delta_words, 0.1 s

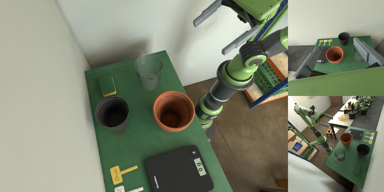R 168 326 336, -79 42 -46, -51 -2 86, 104. Camera 715, -3 90 44, 100 3 0

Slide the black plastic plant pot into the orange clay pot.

R close 6
